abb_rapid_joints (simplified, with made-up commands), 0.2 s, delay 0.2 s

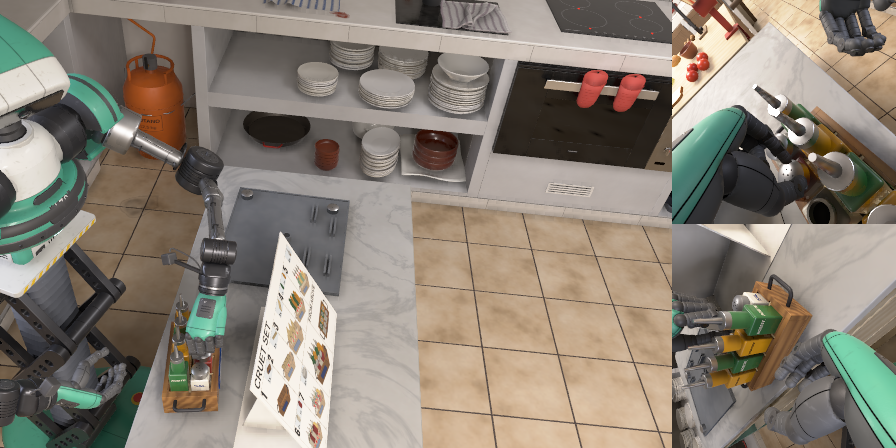R joints -52 67 24 126 121 -37 52, 321 -194 140, -2 100 -7, 68 -4 -73, 30, tips 15 24 125, 21 70 125, 4 69 125, -12 70 122, -28 72 109. L joints 62 19 -68 87 74 -64 -22, 462 -83 119, 0 0 -100, -18 98 0, 9, tips 22 -29 124, 16 -62 125, 7 -44 67, -10 -42 60, -22 -40 54. Torso joints 348. Base. Camera 917 -818 1232, -19 73 -66, 94 32 9
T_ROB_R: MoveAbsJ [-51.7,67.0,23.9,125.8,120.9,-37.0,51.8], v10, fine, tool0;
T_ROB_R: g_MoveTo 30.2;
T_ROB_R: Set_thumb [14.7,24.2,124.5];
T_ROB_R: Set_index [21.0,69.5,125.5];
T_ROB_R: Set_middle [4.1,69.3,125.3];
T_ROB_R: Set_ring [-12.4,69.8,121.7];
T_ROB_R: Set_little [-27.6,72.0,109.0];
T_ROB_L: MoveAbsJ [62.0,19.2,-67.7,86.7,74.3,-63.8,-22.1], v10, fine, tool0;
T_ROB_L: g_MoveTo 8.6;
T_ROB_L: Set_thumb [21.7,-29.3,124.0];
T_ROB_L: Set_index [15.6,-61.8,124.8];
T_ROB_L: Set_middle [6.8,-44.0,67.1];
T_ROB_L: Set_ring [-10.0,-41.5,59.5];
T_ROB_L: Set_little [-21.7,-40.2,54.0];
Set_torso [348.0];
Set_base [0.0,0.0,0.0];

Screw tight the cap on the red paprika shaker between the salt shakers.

T_ROB_R: MoveAbsJ [-51.8,66.9,24.0,125.9,120.8,-37.0,51.8], v10, fine, tool0;
T_ROB_R: g_MoveTo 30.3;
T_ROB_R: Set_thumb [15.1,23.7,124.5];
T_ROB_R: Set_middle [4.1,69.2,125.4];
T_ROB_R: Set_ring [-12.5,69.8,121.8];
T_ROB_R: Set_little [-27.5,71.4,108.9];
T_ROB_L: MoveAbsJ [62.9,19.4,-66.9,87.4,74.9,-65.0,-21.8], v50, fine, tool0;
T_ROB_L: g_MoveTo 16.1;
T_ROB_L: Set_thumb [15.2,-25.1,125.1];
T_ROB_L: Set_index [15.4,-69.1,125.7];
T_ROB_L: Set_middle [5.7,-44.8,71.9];
T_ROB_L: Set_ring [-9.9,-41.5,64.4];
T_ROB_L: Set_little [-20.6,-37.5,57.7];
Set_base [-0.1,0.1,0.0];
